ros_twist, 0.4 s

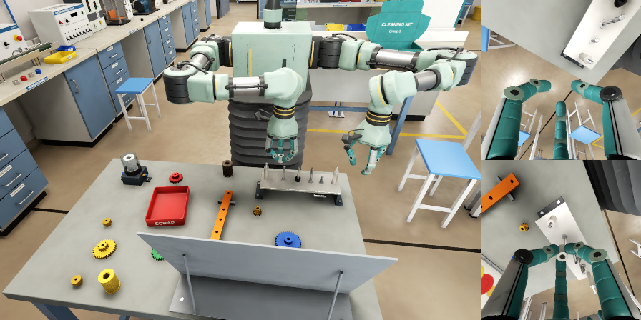R 390 57 159, 0 -1 -100, -48 88 -1, 12, tips 0 -12 146, 13 7 147, -13 8 146. L 413 303 163, 0 0 -100, -50 -86 0, 38, tips 0 27 146, 23 -13 146, -24 -14 147. Base. Camera 1098 45 687, -78 -13 -61, -14 99 -3

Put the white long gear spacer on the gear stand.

right_twist: {linear: {x: -0.006, y: 0.029, z: -0.019}, angular: {x: 0.01, y: 0.00, z: 0.02}}
right_gripper: {position: 0.000}
right_thumb: {thumb_x: 0.000, thumb_y: 0.000, thumb_z: 0.000}
right_index: {index_x: 0.000, index_y: 0.000, index_z: 0.000}
right_middle: {middle_x: 0.000, middle_y: 0.000, middle_z: 0.000}
left_twist: {linear: {x: 0.000, y: -0.001, z: 0.000}, angular: {x: 0.00, y: 0.00, z: 0.00}}
left_gripper: {position: 0.038}
left_thumb: {thumb_x: 0.000, thumb_y: 0.000, thumb_z: 0.000}
left_index: {index_x: 0.000, index_y: 0.000, index_z: 0.000}
left_middle: {middle_x: 0.000, middle_y: 0.000, middle_z: 0.000}
cmd_vel: {linear: {x: 0.000, y: 0.000}, angular: {z: 0.000}}
